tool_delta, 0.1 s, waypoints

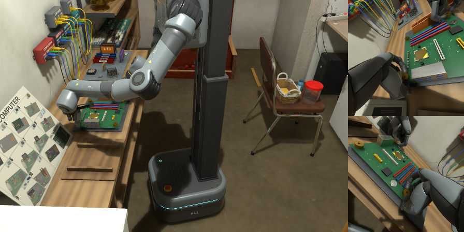R -270 843 1257, 0 100 0, -98 0 -18, 6, tips 16 31 107, 25 62 108, 6 44 65, -13 41 58. L -448 843 1069, 0 100 -1, 35 -1 -93, 6, tips 17 -31 107, 25 -63 109, 6 -44 66, -13 -41 59. Base. Camera 872, 0 60 80, 100 0 0

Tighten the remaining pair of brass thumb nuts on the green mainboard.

R500499500499500558499t499500500i500500500r500499501 L501497498501500558499t500500500i500500500r500500501 B500500500
